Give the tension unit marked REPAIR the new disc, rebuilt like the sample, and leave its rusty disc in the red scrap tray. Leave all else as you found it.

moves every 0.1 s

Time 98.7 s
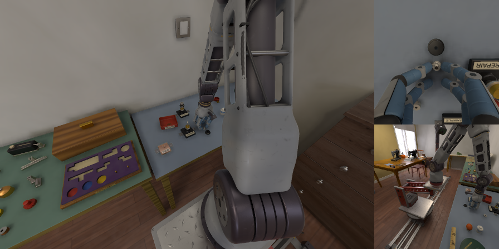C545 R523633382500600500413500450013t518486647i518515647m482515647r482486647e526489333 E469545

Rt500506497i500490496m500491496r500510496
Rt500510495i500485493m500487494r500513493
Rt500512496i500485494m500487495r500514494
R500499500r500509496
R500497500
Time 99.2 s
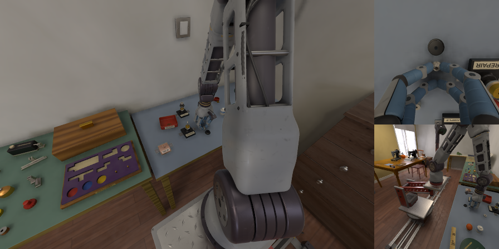C545 R523633382500600500413500450010t518488646i518513646m482507643r482495643e526489333 E469545

R500494500i500484494m500492497r500508497
R500490500t500510496
R500485500
R500481500
R500476500
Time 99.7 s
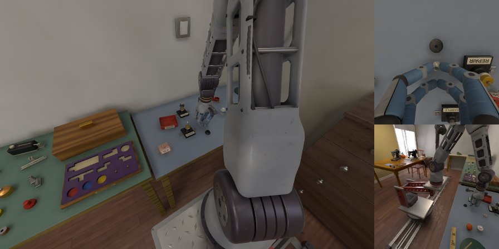C545 R523625382500600500413500450009t518487646i518513646m482507643r482495643e527485328 E469545

R499472500
R497468499
R491465498
R482465496
R471475494
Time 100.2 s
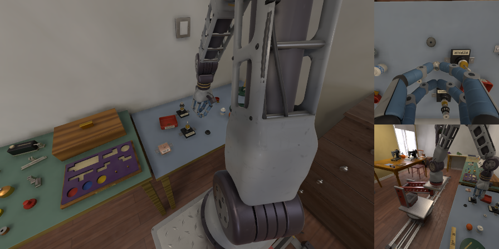C545 R517608381500600500413500450009t518487646i518513646m482507643r482495643e526478315 E469545

R464486492
R464496491
R468502492
R475508494
R482510496
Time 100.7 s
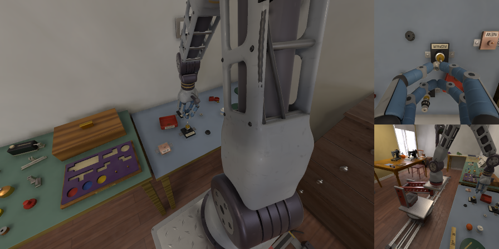C545 R501608377501600500413500450009t518487646i518513646m482507643r482495643e519477312 E469545

R490509498
R496508499
R499505499
hold
hold
hold
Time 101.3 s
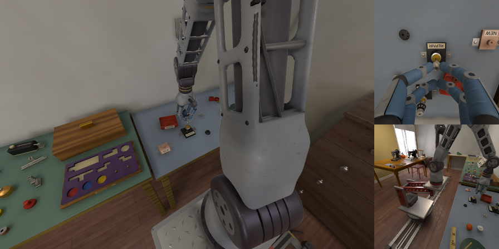C545 R499610376500600500413500450009t518487646i518513646m482507643r482495643e517478314 E469545

R500502500
R500505500
R501505500
R501503500
R500503499
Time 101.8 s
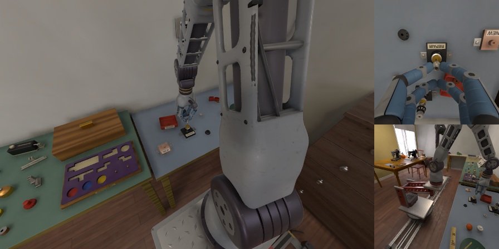C545 R499612376500600500413500450009t518487646i518513646m482507643r482495643e517479315 E469545

R500503499
R500503500
R500503500
R500503500
R500503500
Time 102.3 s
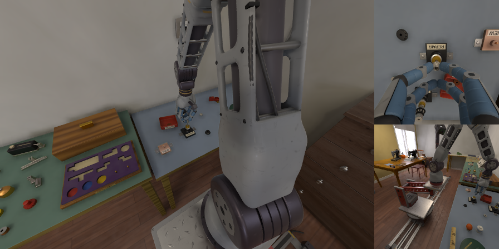C545 R499614376500600500413500450009t518487646i518513646m482507643r482495643e517479316 E469545

R500504500
R500504500
R500503500
R500503500
hold
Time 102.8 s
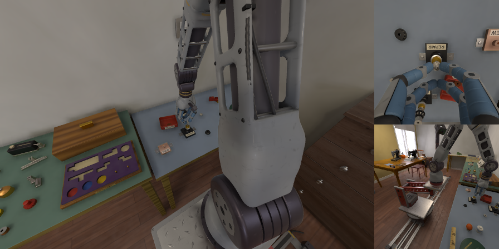C545 R499616376500600500413500450009t518487646i518513646m482507643r482495643e516480318 E469545

R500501500
hold
hold
R500503500
R500507500
R500509500
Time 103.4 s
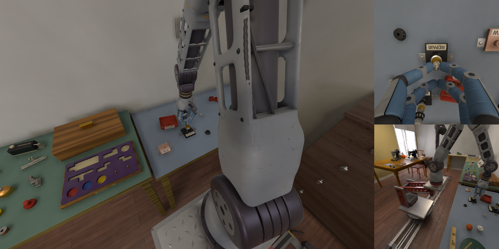C545 R499617376500600500413500450009t518487646i518513646m482507643r482495643e516481319 E469545

R500509500t500509496i500488495m500494497r500506497
R500508500t500503499i500496499m500498499r500502499
R500505500t500499500i500501500m500501500r500499500
R500502500
R500501500t500499500m500501500r500499500
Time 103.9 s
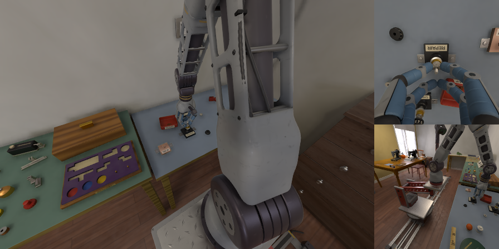C545 R499621376500600500413500450013t518486646i518514647m482508644r482493644e515482321 E469545

Rt500499500i500500499m500501500r500499500
Rt500497500i500503500m500503500r500497500
Rt500493500i500507500m500508501r500491501
Rt500499500i500501500m500505502r500494502
R500497500t500498500i500503500m500507502r500491502
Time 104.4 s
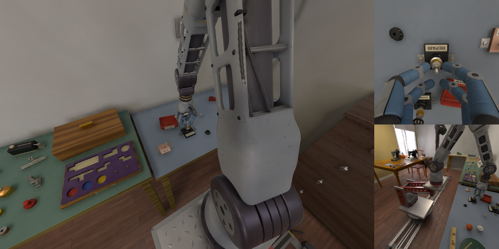C545 R499621376500600500413500450022t518480647i518519646m482514645r482487645e515482321 E469545

R500493500t500496500i500504500m500509502r500491502
R500489500t500491500i500508500m500511501r500488501
R500485500t500493500i500507500
R500481500
R500479500m500503500
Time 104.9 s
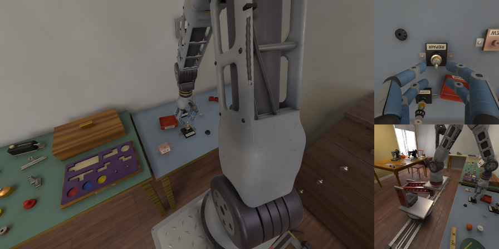C545 R499614376500600500413500450036t518473647i518526646m482525646r482475646e517479316 E469545

R504480500
R511483499m500501500
R525487499
R539492498
R546499497
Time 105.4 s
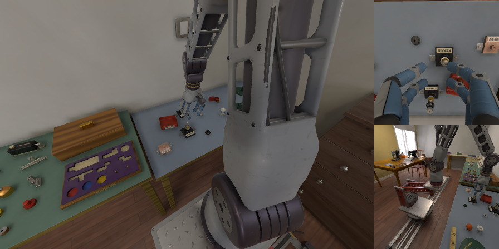C545 R509606375500600500413500450037t518473647i518526647m482527647r482474646e523476310 E469545

R547507497
R539521498
R527534498
R515537499
R506533500
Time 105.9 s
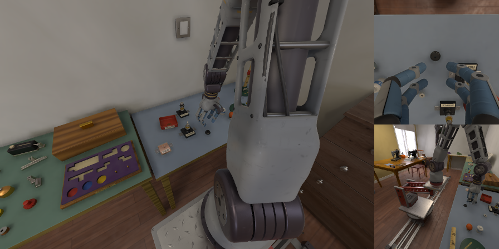C545 R527618374500600500413499450037t518473647i518526647m482527647r482474646e529479318 E469545

R501526500
R500518500
R499509500
R499504500
hold
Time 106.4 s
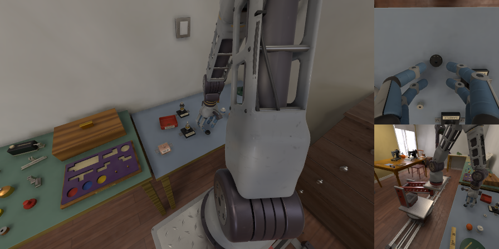C545 R527627374500600500413500450037t518473647i518526647m482527647r482474646e529483325 E469545

hold
R500504500
R500509500
R500512500
R500512500
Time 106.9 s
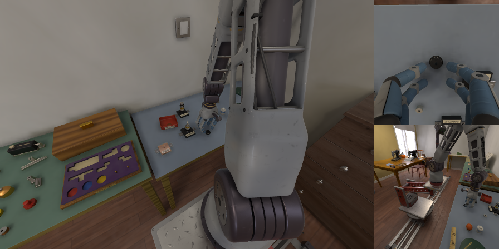C545 R527630374500600500413500450037t518473647i518526647m482527647r482474646e529485328 E469545

R500510500
R500506500
hold
hold
R500500500
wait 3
R501501500t500502500i500498500m500498500r500501500
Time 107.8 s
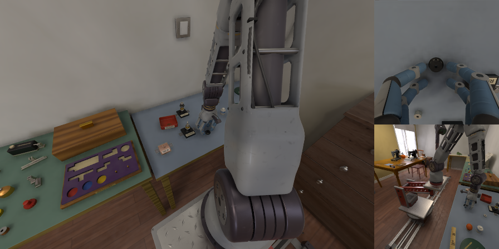C545 R527633374500600500413500450037t518473647i518526647m482527647r482474646e529486330 E469545

Rt500505500i500495500m500495500r500505500
Rt500508500i500492500m500492500r500508500
Rt500510500i500490500m500490500r500511500
Rt500503499i500495499m500495499r500504499
Rt500505498i500491497m500492497r500507497
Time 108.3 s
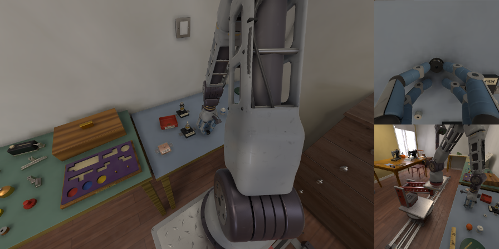C545 R528633374500600500413500450023t518481647i518519647m482517646r482483646e529487330 E469545

hold
R500497500t500507498i500491497m500494498r500506498
R500493500t500507498i500492498
R500488500m500498500r500502500
R500485500
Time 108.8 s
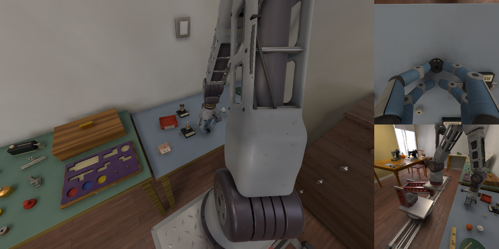C545 R528630374500600500413500450021t518482646i518519647m482511644r482489644e529485328 E469545

R500479500
R500475500
R499470500
R496466500
R486464501
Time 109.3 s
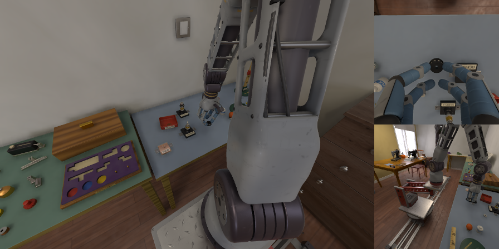C545 R526614374500600500413500450021t518482646i518519647m482510644r482489644e529478316 E469545

R475467502
R465477502
R458489503
R459498503
R465503502
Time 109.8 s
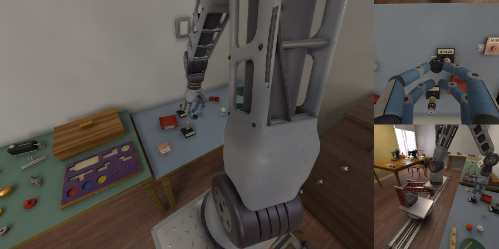C545 R506606376501600500413501450021t518482646i518519647m482510644r482489644e522476310 E469545

R473507502
R480510501
R488509501
R495508501
hold
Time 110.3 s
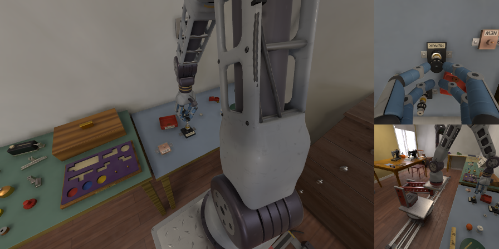C545 R499610376500600500413500450021t518482646i518519647m482510644r482489644e517478314 E469545

R499502500
hold
R500500500i500490497
hold
R501502500
R501505500
